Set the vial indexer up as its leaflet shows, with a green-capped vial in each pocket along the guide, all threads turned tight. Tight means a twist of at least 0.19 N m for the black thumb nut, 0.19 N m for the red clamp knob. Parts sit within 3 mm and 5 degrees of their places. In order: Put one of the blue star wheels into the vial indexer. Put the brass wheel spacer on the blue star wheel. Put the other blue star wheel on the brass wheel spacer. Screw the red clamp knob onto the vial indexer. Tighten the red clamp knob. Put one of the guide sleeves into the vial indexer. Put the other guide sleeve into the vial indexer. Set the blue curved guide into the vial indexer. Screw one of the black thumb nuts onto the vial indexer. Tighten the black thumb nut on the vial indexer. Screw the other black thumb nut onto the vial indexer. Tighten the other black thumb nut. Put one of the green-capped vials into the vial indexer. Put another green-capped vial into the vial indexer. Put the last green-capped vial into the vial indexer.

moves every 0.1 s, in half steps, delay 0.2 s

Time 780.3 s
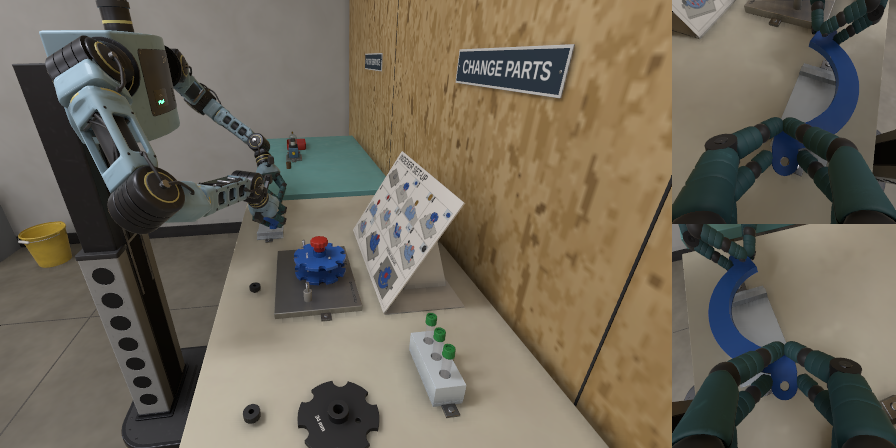C527 R450615493515574565597500478000t519494630i519507630m481520631r481481631e417557387 L444616537531574441411500454000t519505630i519492630m481482631r481520631e367538601

R473464363e465402390 L476462364
R487474346500500500500e461384392 L490470347
R507480341e463376407 L512476342
R528484341500502500500e465378424 L530482342
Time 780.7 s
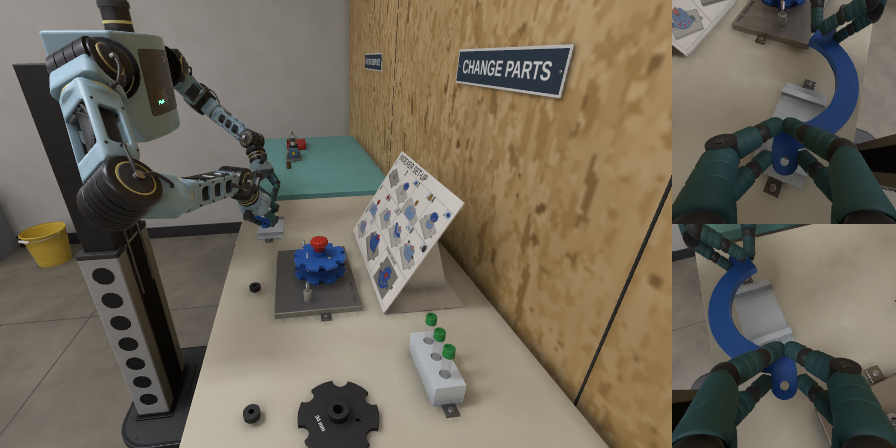C527 R446609477515574565597500477000t519494630i519507630m481520631r481481631e412544370 L439609521530575441411500454000t519505630i519492630m481482631r481520631e368543598

R547486344 L550484345
R563488349 L564484351
R578488355 L577486358499500498500
R591490362502502499500 L586486362
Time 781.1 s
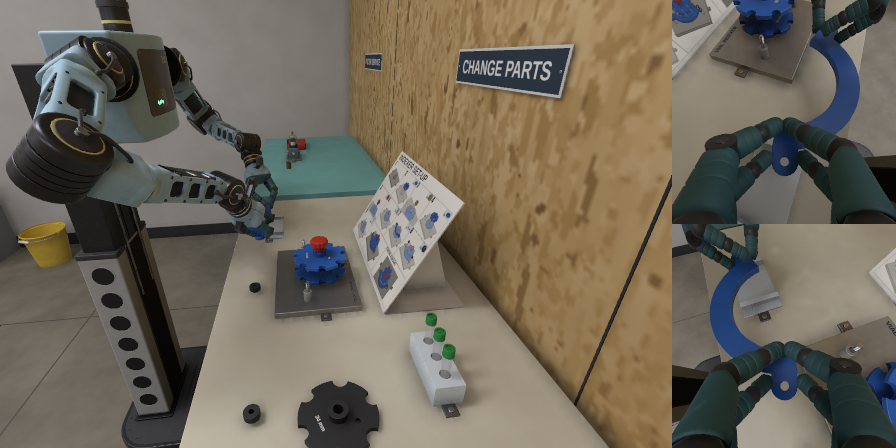C527 R449606453515575565597500477000t519494630i519507630m481520631r481481631e406526359 L444607497530575441411500454000t519505630i519492630m481482631r481520631e376561582

R601490368 L596490369499502498500e600538371
R605492377502502499500 L602492377e601520370
R609498389 L606500388e600504376
R605506402 L604506401e591490385
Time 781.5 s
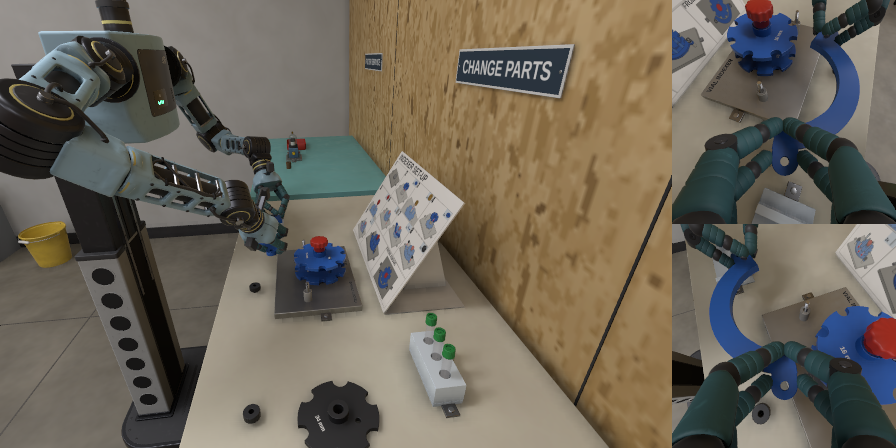C527 R463606432515575565597500476000t519494630i519507630m481520631r481481631e405521357 L458606476530574440411500455000t519505630i519492630m481482631r481520631e391568562

R585518426 L585518426
R560526451 L560526451
R532524474 L534524475
R513514491
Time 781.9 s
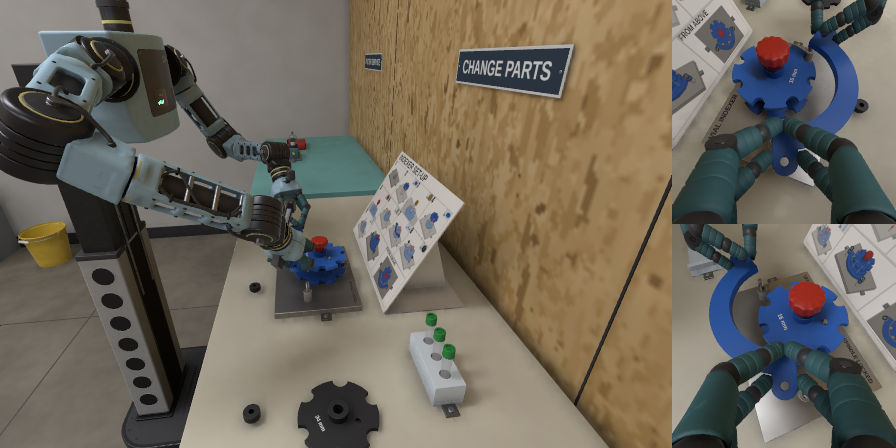C527 R478606418516574565597500476000t519494630i519507630m481520631r481481631e408525359 L472607462529575440410500456000t519505630i519492630m481482631r481520631e402567549

hold
hold
L499500503500500500500
L498500501
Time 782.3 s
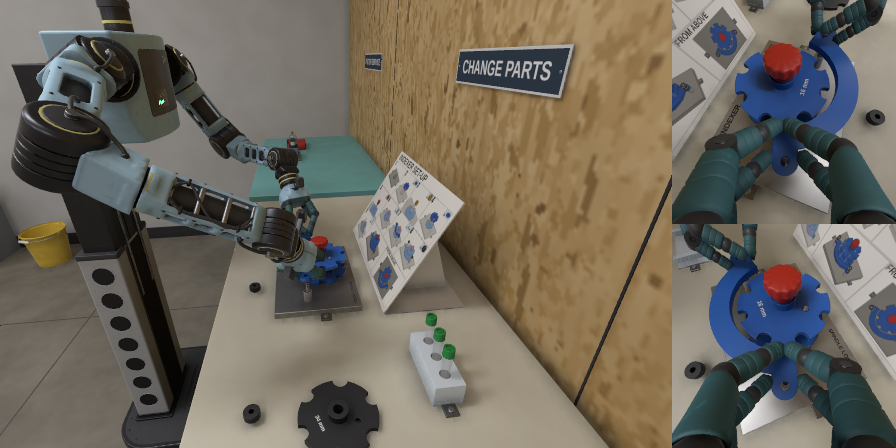C527 R482609414516574565597500476000t519494630i519507630m481520631r481481631e410528361 L477610458530574440410500455000t519505630i519492630m481482631r481520631e405566545

hold
hold
R497498504 L497498504
R498498505
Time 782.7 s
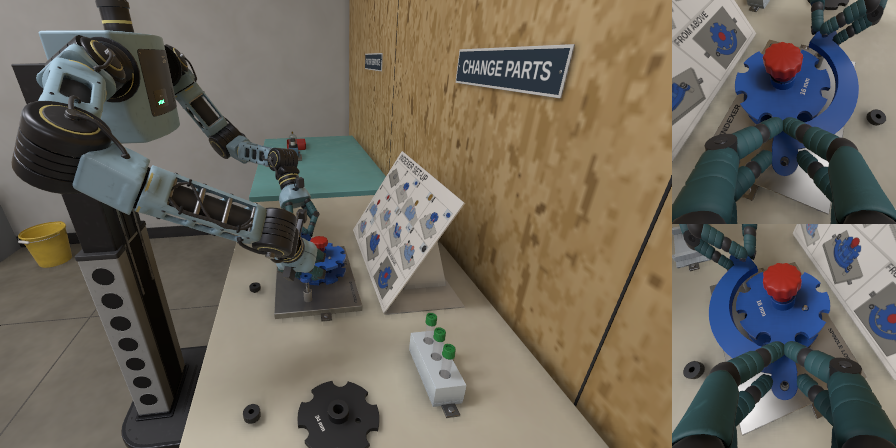C527 R482610414516574565597500476000t519494630i519507630m481520631r481481631e410528361 L477610458530574440410500455000t519505630i519492630m481482631r481520631e405566545

L497498504
L497498504
hold
hold
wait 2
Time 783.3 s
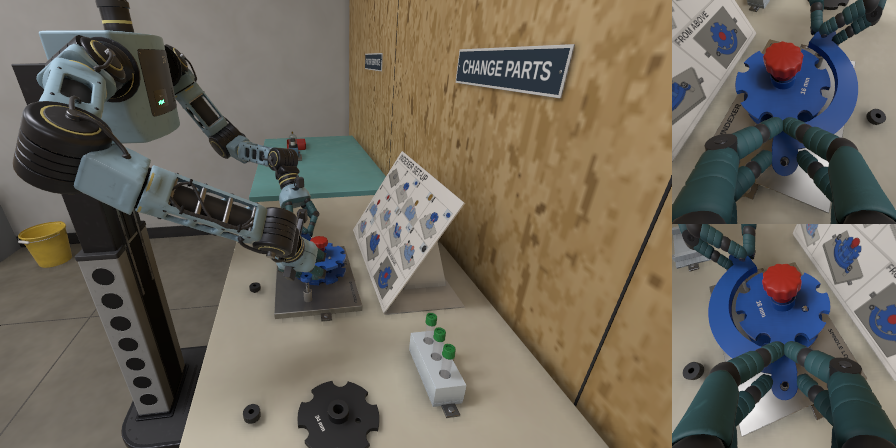C527 R482610415516574565597500476000t519494630i519507630m481520631r481481631e410528361 L477610459530574440410500455000t519505630i519492630m481482631r481520631e405566545

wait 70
R497500504 L497502504
R497506504 L497506504
R497512504 L497512504
R497516504 L499516503
R497516504 L498518501
R498518501 L498520501
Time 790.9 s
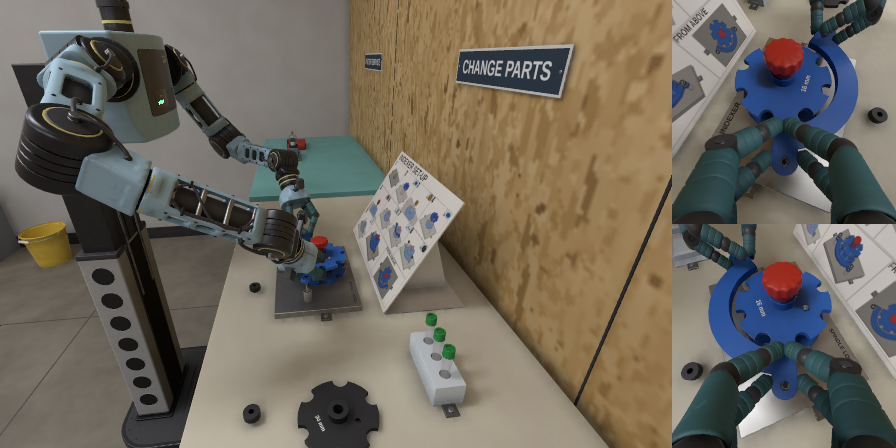C527 R482611415516574565597500476000t519494630i519507630m481520631r481481631e411529362 L477611459530574440410500455000t519505630i519492630m481482631r481520631e405566545

R496526502 L496528502
R496534502 L496534502
R496532502 L496532502
R498524501 L496524502
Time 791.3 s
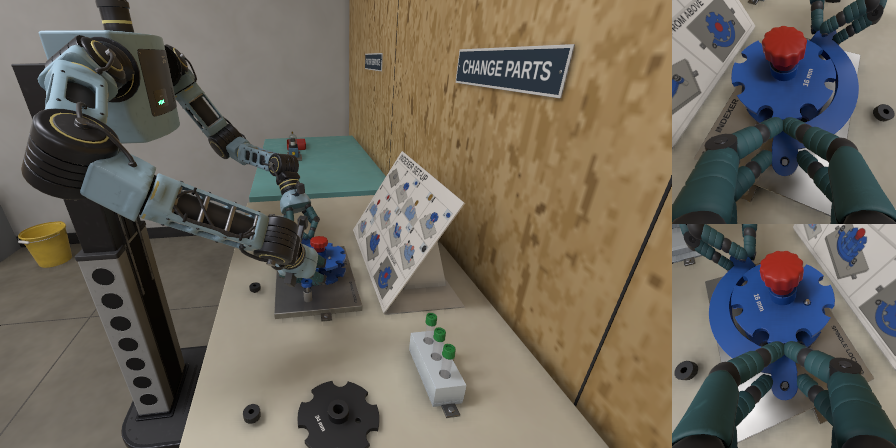C527 R482615415516574565597500476000t519494630i519507630m481520631r481481631e411531363 L477615459530574440410500456000t519505630i519492630m481482631r481520631e405567544

R498514501
hold
hold
R496500502 L498500501
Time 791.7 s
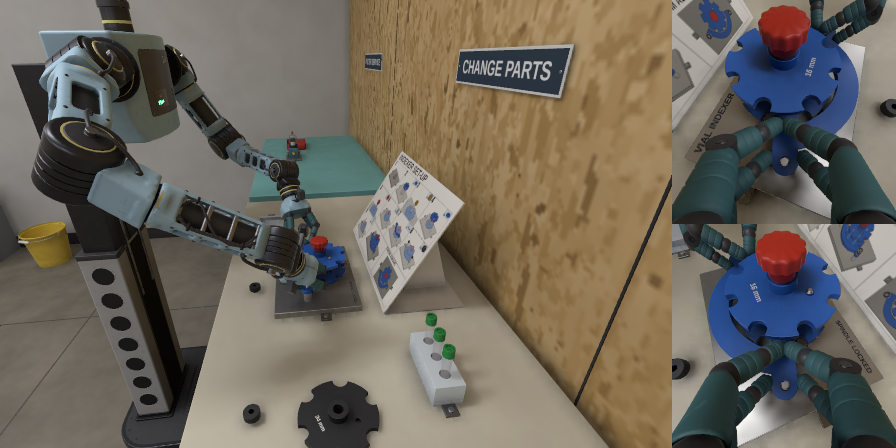C527 R482618415516574565597500476000t519494630i519507630m481520631r481482631e412534364 L477618459530574440410500455000t519505630i519492630m481482631r481520631e404567544

hold
hold
Rr500505499
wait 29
Lt500499500i500503499
Rt500496500i500503500m500497499r500502499 Lt500505501i500497500m500502500r500498499
Rt500487501i500512501m500501500r500497500 Lt500514501i500489501m500497500r500502500
Rt500484501i500516501m500503500r500495501 Lt500517500i500485500m500495500r500504499
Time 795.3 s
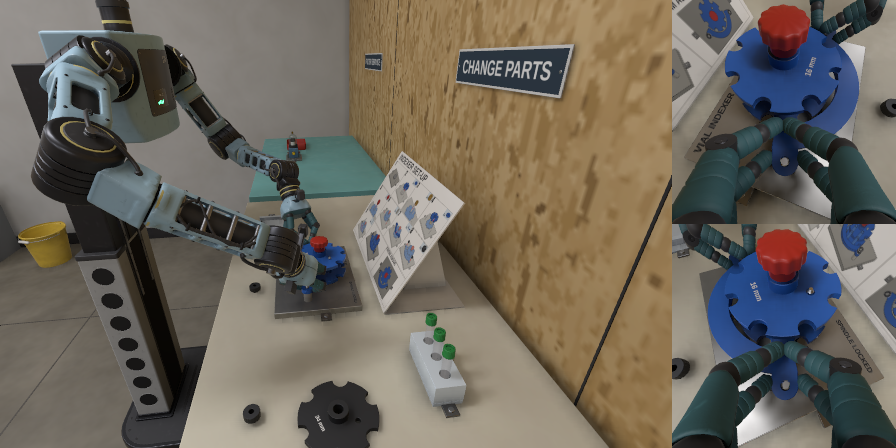C527 R482618415516574565597500476000t519493630i519507630m481520631r481482631e412533364 L477618459530574440410500455000t519506631i519492630m481482631r481520631e404567544

Rt500487500m500503499r500495500 Lt500514500i500487501m500495500r500503500
Rt500493500m500503499 Li500492500
Rm500501500
hold
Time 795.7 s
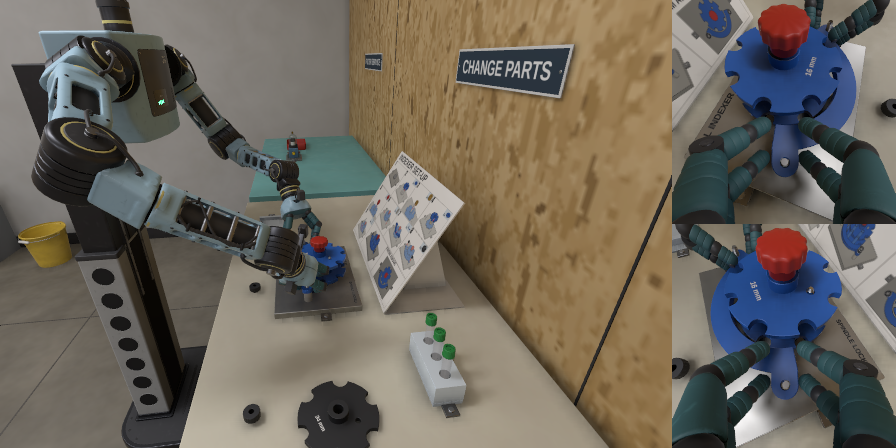C527 R482619415516574565597500476026t519478631i519521632m481523631r481477631e412534364 L477619459530574440410500455027t519522631i519479631m481477631r481523631e404567544

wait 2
R496474493 L494476510
R496446484499498498500t500505500i500494500m500495500r500505500 L491454525
R497408472491490491500 L490442564500494500500e480504556
R499378467484476483500t500505500m500494500 L494446605500486500500e467504578
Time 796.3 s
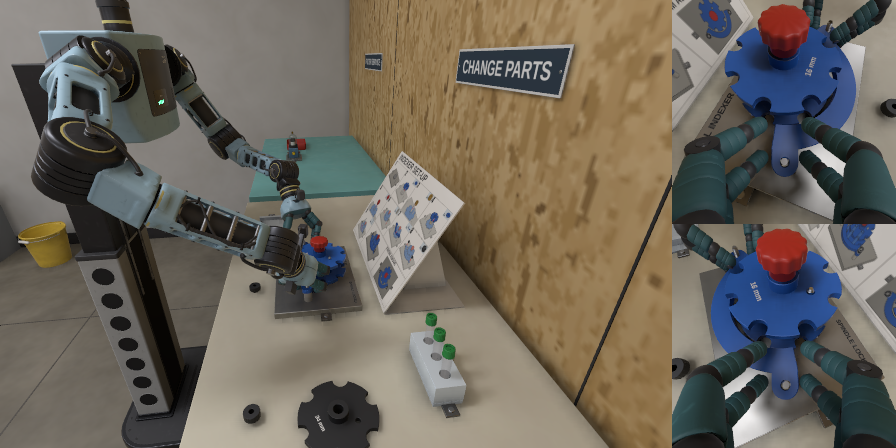C527 R482617414516574565597500476030t519477631i519523632m481524631r481476631e411532363 L477617459530574440411500455031t519524631i519477631m481476631r481523631e404567545

R506358468472456472500t500502500i500497499m500497499r500502500 L498462639500474500500e451504591
R508350473463438463500t500506498i500491497m500491497r500508498 L504476658501462502500e441500594
R501352488454424459500t500501500i500500499m500499500r500502500 L507488668501454502500e435496588
R485364506451416458500i500501500 L508494672503450501500e432494581
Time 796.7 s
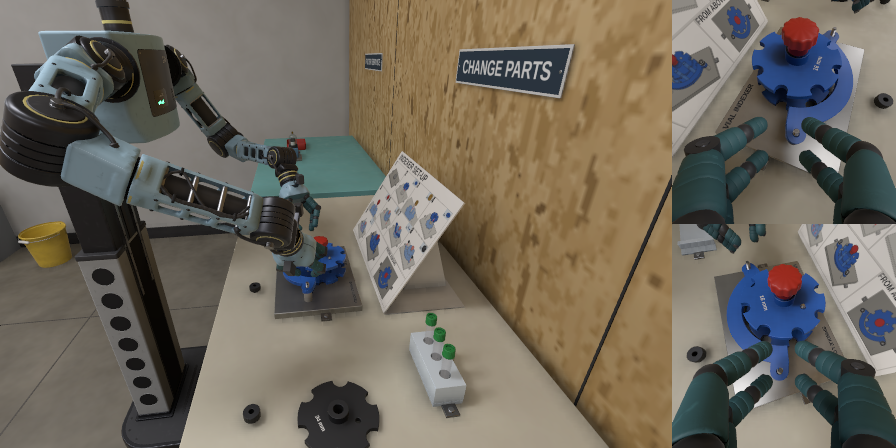C527 R482602410516577561599492485019t519482631i519518631m481518631r481481631e408523359 L476610471533574442413500450031t519524631i519477631m481476631r481523631e400567554

R450410529450410461500t500497501r500498501 L508498672503450501500e432490574
R415460549449406463500 L508498672503448501500
R391516559450402470500t500499500 L508498672503448501500
R386552562452398473500 L508498672503448501500
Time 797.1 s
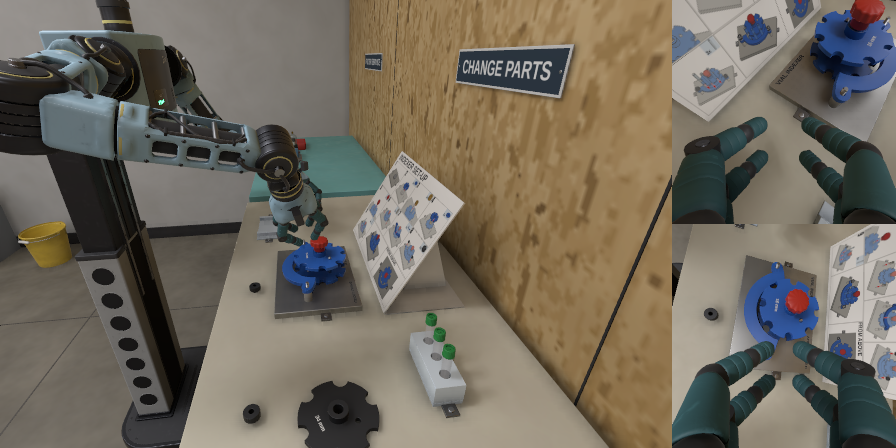C527 R479581410511589544589471536017t519483631i519517631m481517631r481483631e404513356 L478609500547575454430500428031t519524631i519477631m481476631r481523631e387566570

R389578560454396481500 L509496673501446502500
R396594556456396485500 L509496673501448502500e451478544
R408608553459396490500 L510494671501452502500
R417618548461398495500 L509492664503460501500
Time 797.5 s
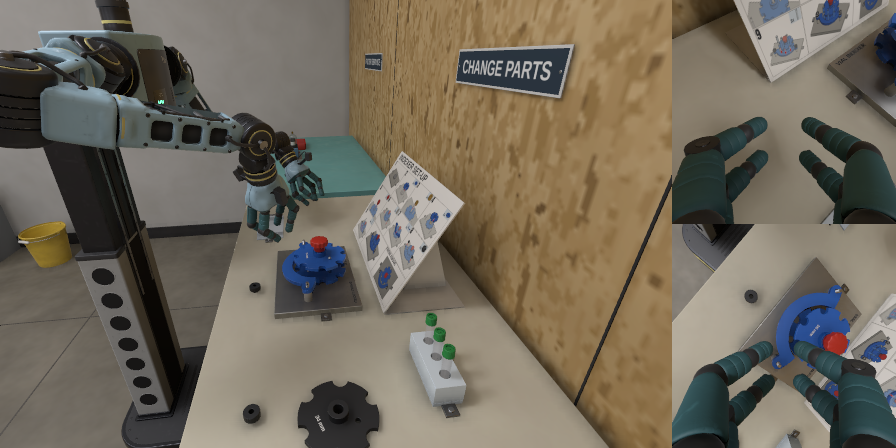C527 R464587417507596527558474577018t519482631i519517631m481517631r481483631e404514356 L479609523556576466449499414031t519524631i519477631m481476631r481523631e381564577

R432626538468412499500 L506492641502470499500
R448626530473430500500e540582542 L504492611
R465610519482454500500 L502494569
R478586509 L501496536
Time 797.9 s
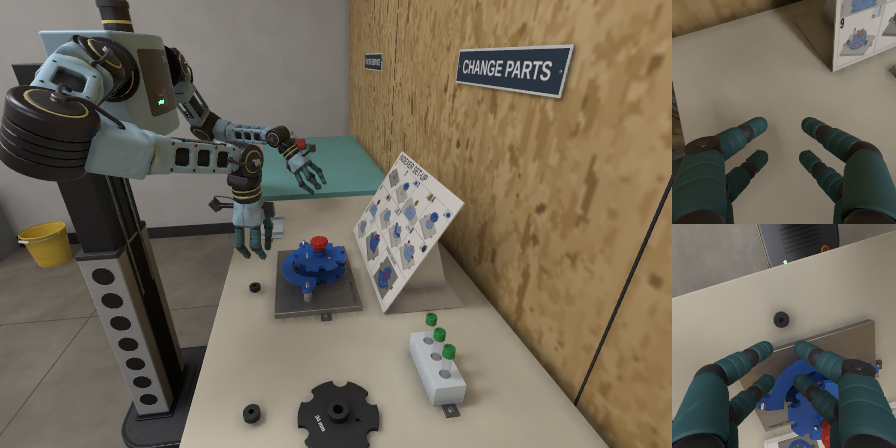C527 R450608425501600506503494600018t519482631i519517631m481517631r481483631e411529362 L481608550562576480471499404031t519524631i519477631m481476631r481523631e374558585

R488554504496488500500
L497498504
hold
hold
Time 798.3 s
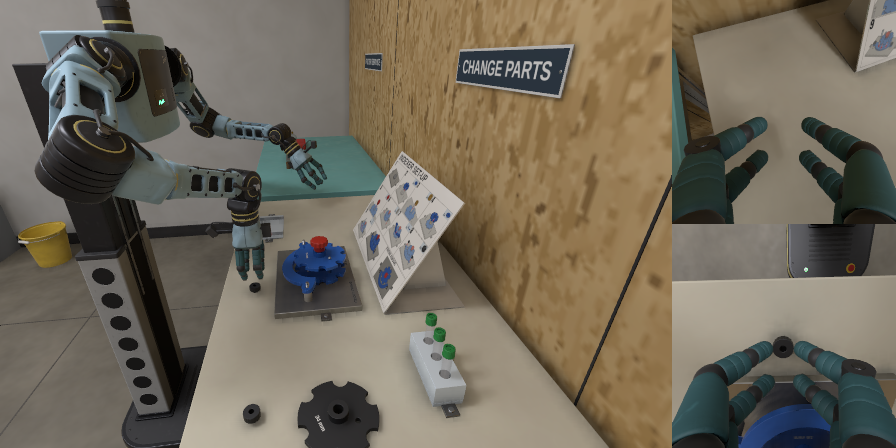C527 R447621427500600500488500599018t519482631i519517631m481517631r481483631e414534365 L482607557562576482473500404031t519524631i519477631m481476631r481523631e374557587

hold
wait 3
R498500496 L499500498
hold
hold
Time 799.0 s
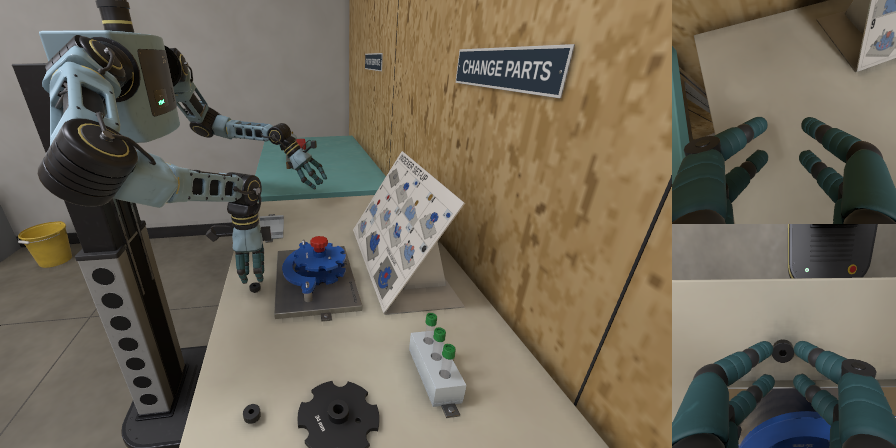C527 R447622427500600500488500599018t519482631i519517631m481517631r481483631e414535365 L482607557562576482473500404031t519524631i519477631m481476631r481523631e374557587

hold
hold
R498520501
R499538503 L497498499
R499548503
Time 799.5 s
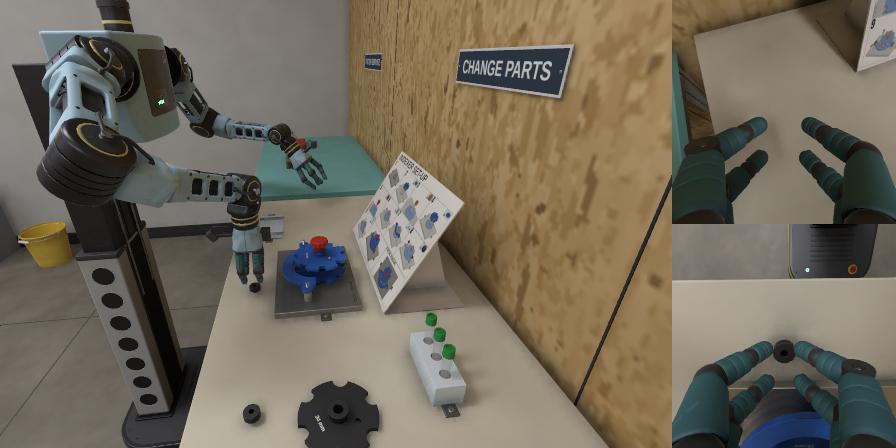C527 R447622426500600500488500599018t519482631i519517631m481517631r481483631e413535365 L482607557562576482473500404031t519524631i519477631m481476631r481523631e374557587

R498544501
hold
R497514499
hold
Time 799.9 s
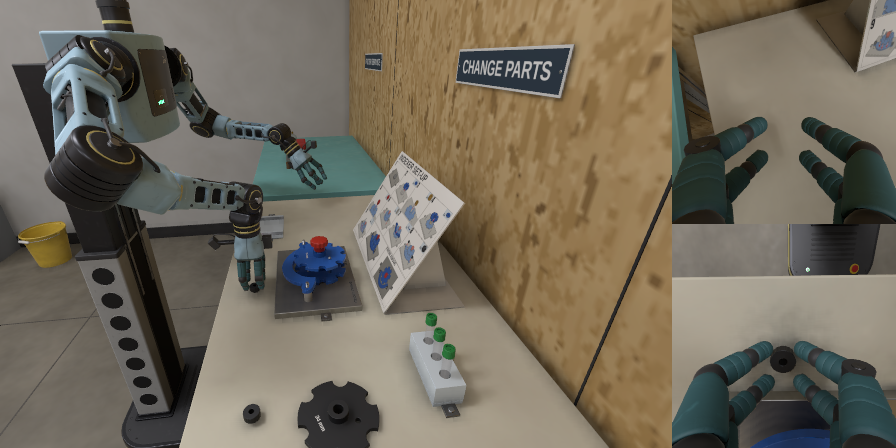C527 R447628427500600500488500599018t519482631i519517631m481517631r481483631e414538367 L482607557562576482473500404031t519524631i519477631m481476631r481523631e374557587

Rt500505500i500496500m500495500r500505500
hold
Rt500505500i500496500m500495500
Rt500505500i500496500m500495500r500505500
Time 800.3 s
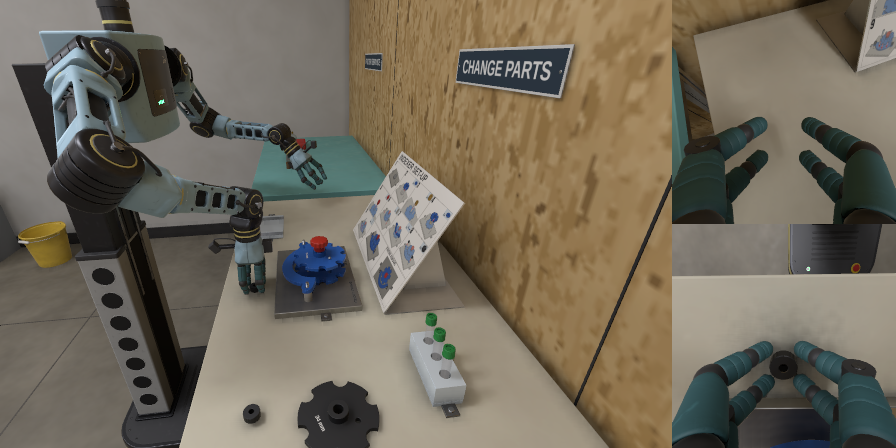C527 R447630426500600500488500599017t519483631i519517631m481517631r481483631e414538368 L482607557562576482473500404031t519524631i519477631m481476631r481523631e374557587

Rt500505500i500496500m500495500r500505500
Rt500505500i500496500m500495500r500505500
Rt500505500i500496500m500495500r500505500
Rt500501500i500496500m500499500r500505500
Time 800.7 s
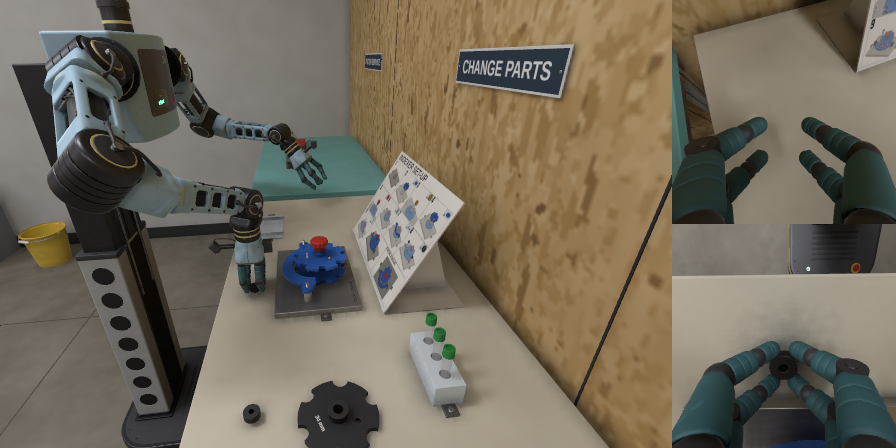C527 R447630426500600500488500599006t519490631i519512631m481511631r481489631e414538368 L482607557562576482473500404031t519524631i519477631m481476631r481523631e374557587

Rt500499500i500496500r500500499
Ri500495500r500499500
Rt500503499i500498499m500496498r500504498
Rt500507497i500493496m500490496r500510496
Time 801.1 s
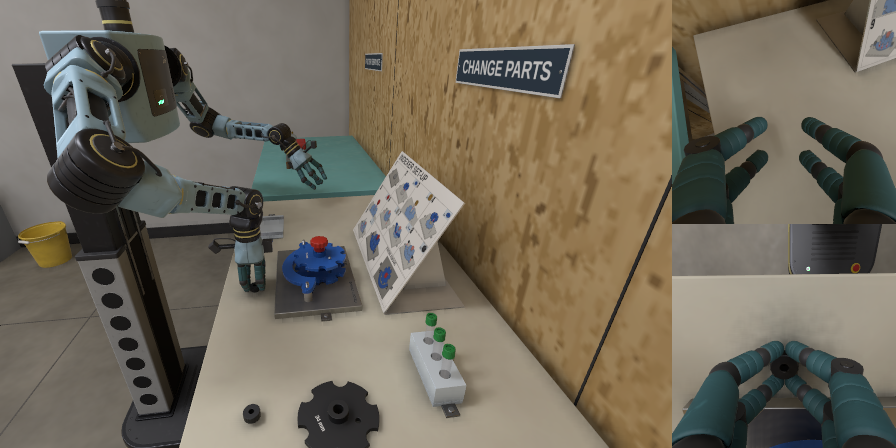C527 R447630426500600500488500599001t519492631i519509631m481509632r481492632e414538368 L482607557562576482473500404031t519524631i519477631m481476631r481523631e374557587

Rt500511495i500488493m500485493r500516493
Rt500510496i500487493m500485493r500515493
R498496501
R498482501
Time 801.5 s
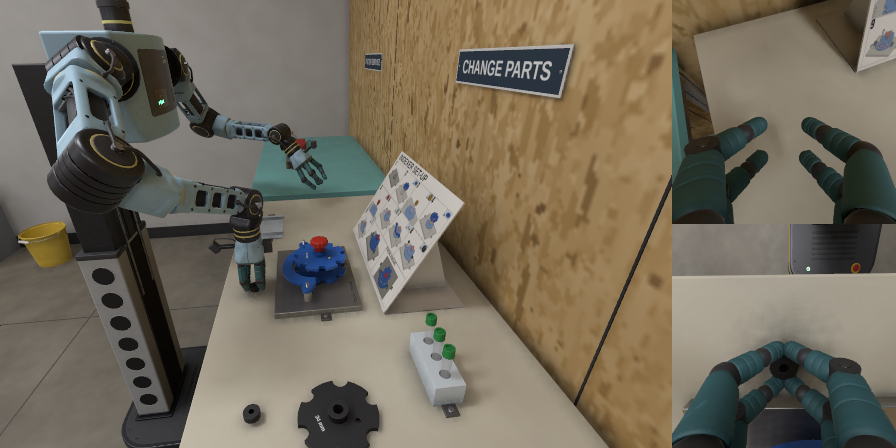C527 R447630426500600500488500599000t519494630i519506630m481506630r481494630e414538368 L482607557562576482473500404031t519524631i519477631m481476631r481523631e374557587

R500464500
R500450500
R499450498
R497462499
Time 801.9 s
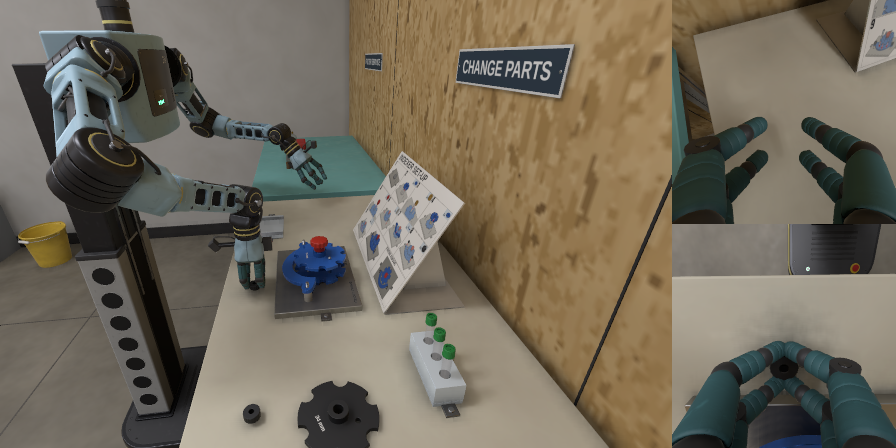C527 R447628427500600500488500599000t519495630i519506630m481506630r481494630e414537367 L482607557562576482473500404031t519524631i519477631m481476631r481523631e374557587

hold
hold
hold
hold
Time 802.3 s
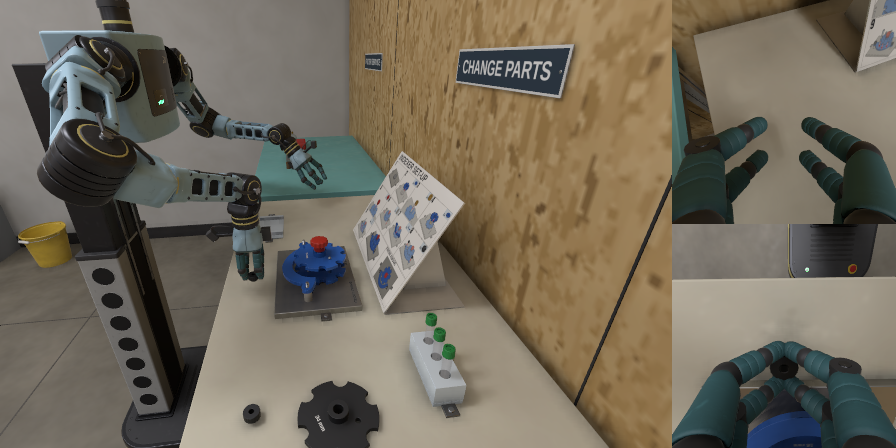C527 R447621427500600500488500599000t519495630i519506630m481506630r481494630e413534365 L482607557562576482473500404031t519524631i519477631m481476631r481523631e374557587

R508478511500488500500
R519460524500474500500
R539450549500440500500
R555452571498410501500
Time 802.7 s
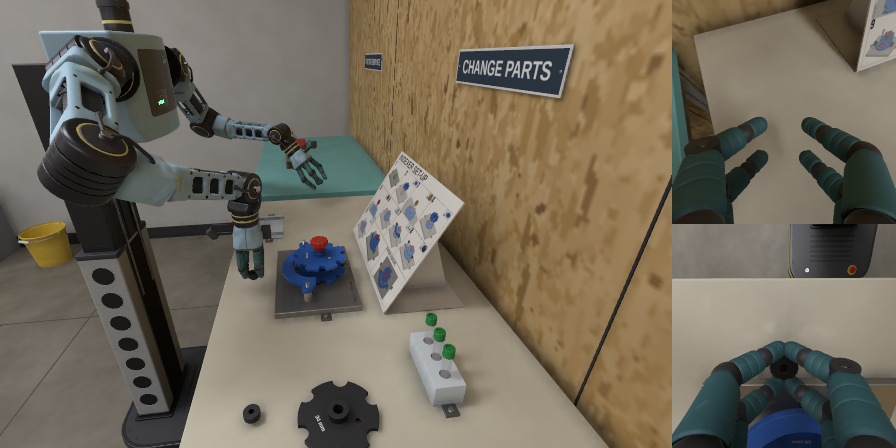C527 R448619428500600500483500599000t519495630i519506630m481506630r481494630e414534366 L482607557562576482473500404031t519524631i519477631m481476631r481523631e374557587

R568460586498384501500
R572466595498370501500
R574470599500364500500e585512584
R574472599500364500500e582504588
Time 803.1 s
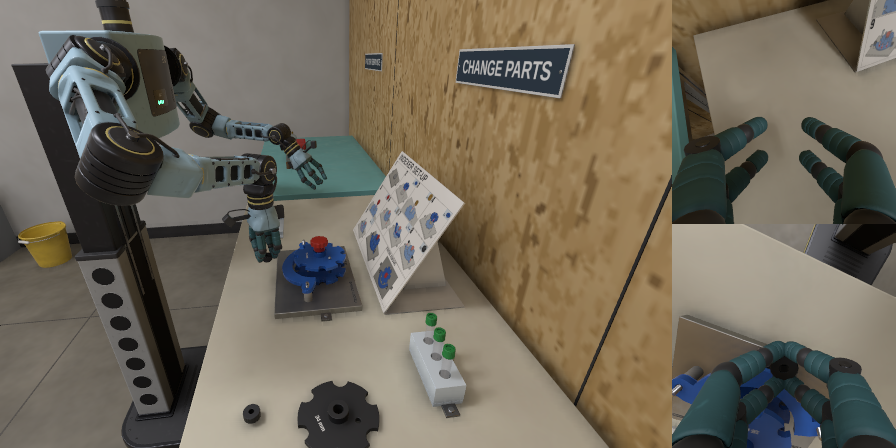C527 R456613437500600499443500582000t519495630i519506630m481506630r481494630e421537371 L482607557562576482473500404031t519524631i519477631m481476631r481523631e374557587

R574474599500366500500e580496593
R572478595499374498500
R561496579501402497500
R547512559501434497500
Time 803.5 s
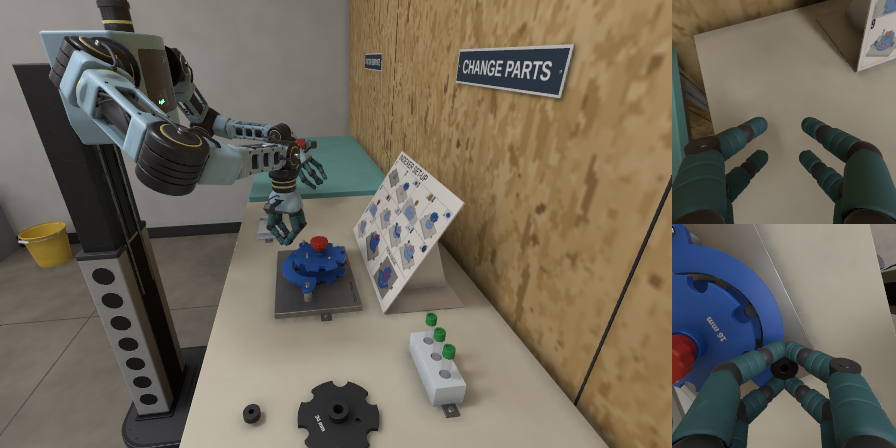C527 R468609452499600499403500525000t519495630i519506630m481506630r481494630e433538384 L482607557562576482473500404031t519524631i519477631m481476631r481523631e374557587

R527518534
hold
hold
hold
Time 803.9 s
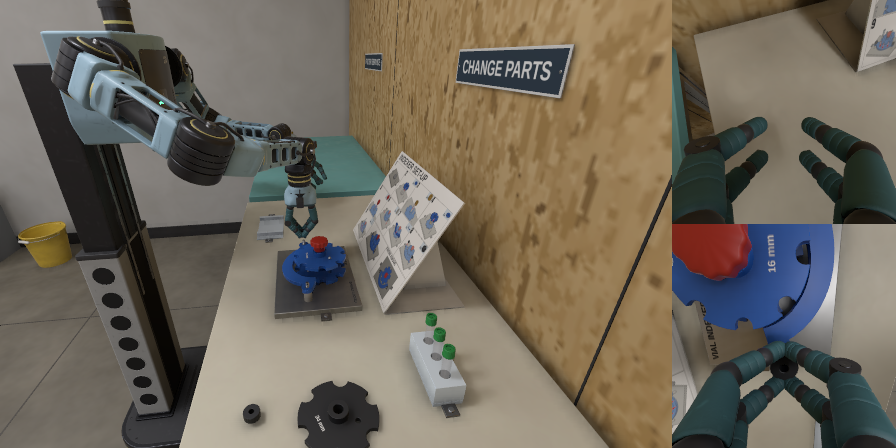C527 R475610462500600498401500489000t519495630i519506630m481506630r481494630e441538395 L482607557562576482473500404031t519524631i519477631m481476631r481523631e374557587

R497500499
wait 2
R498504501500498500500
R498508501
R499512503499500503500
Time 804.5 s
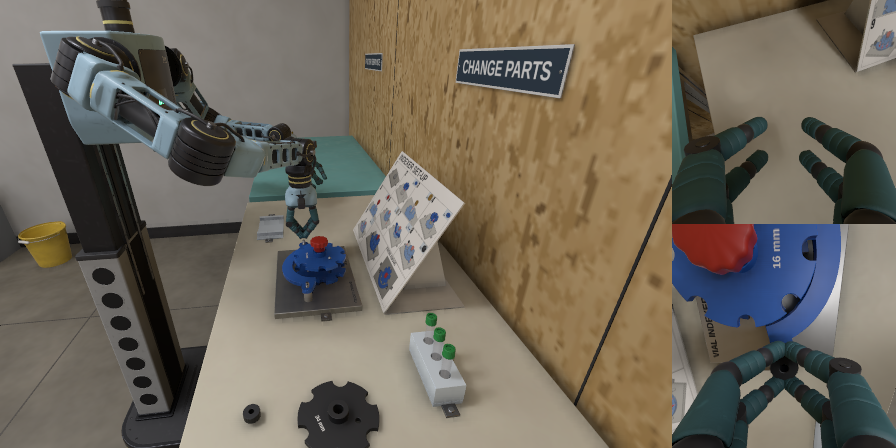C527 R475611462501600499401501488000t519495630i519506630m481506630r481494630e441539396 L482607557562576482473500404031t519524631i519477631m481476631r481523631e374557587

R498514501
R500514500
R497516499500500500500
R497518499
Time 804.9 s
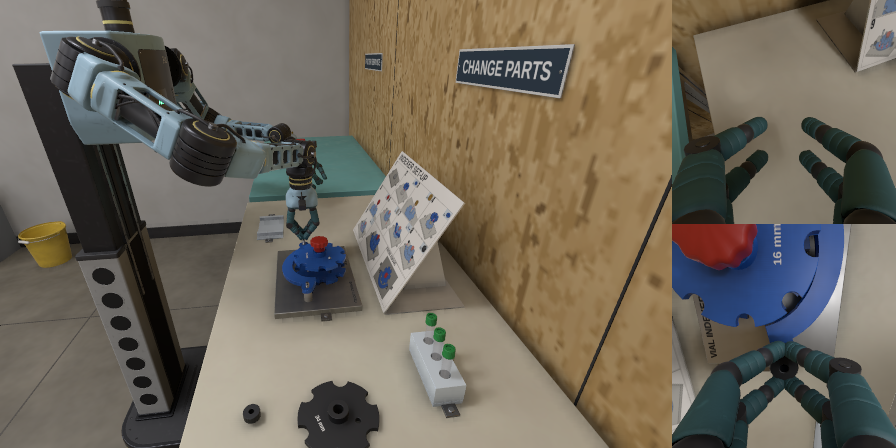C527 R476612463500600498401500487000t519495630i519506630m481506630r481494630e441539397 L482607557562576482473500404031t519524631i519477631m481476631r481523631e374557587

R496520497
hold
R499508498
hold
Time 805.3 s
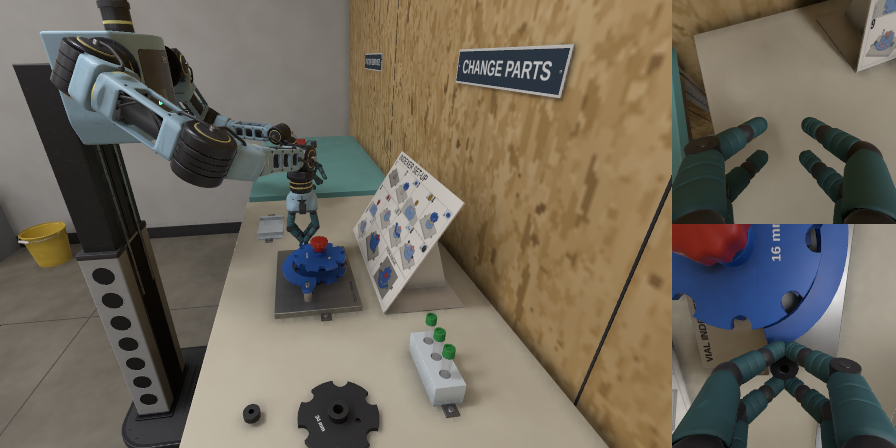C527 R475616462499600498401499488000t519495630i519506630m481506630r481494630e440541398 L482607557562576482473500404031t519524631i519477631m481476631r481523631e374557587

hold
hold
R498502501500528500500t499510495i500484492m500483491r500517491
R500502500500560500500i500483491m500482490r500518490
R500502500500600500500
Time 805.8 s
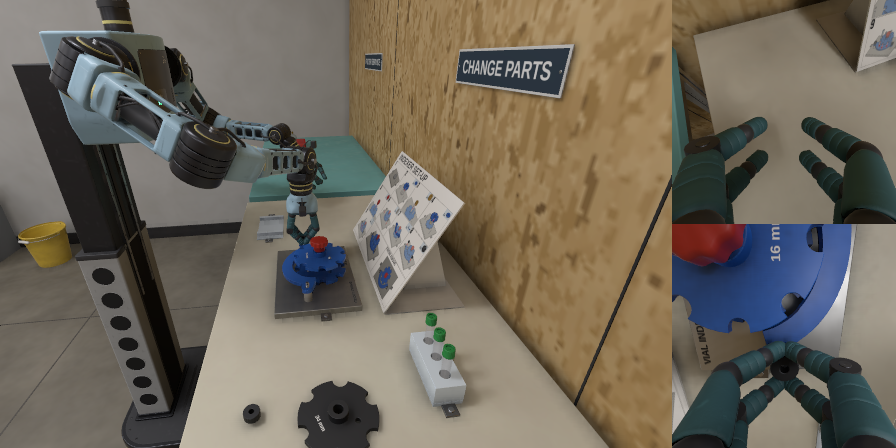C527 R476616462500600498401499488000t519495630i519507630m481506630r481495630e440541398 L482607557562576482473500404031t519524631i519477631m481476631r481523631e374557587

R500500500500628500500
R498500501500644500500
R500502500499652498500t500511494
R500500500499656498500
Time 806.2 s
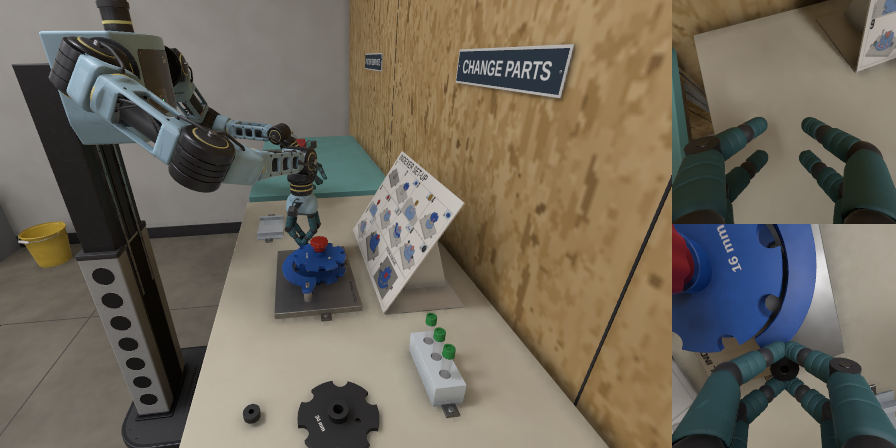C527 R476616462499600499407499536000t519495630i519506630m481506630r481495630e439544398 L482607557562576482473500404031t519524631i519477631m481476631r481523631e374557587

R500502500499658498500e483522502
R497500499500658500500
R499500498502658499500
R499500498502658499500
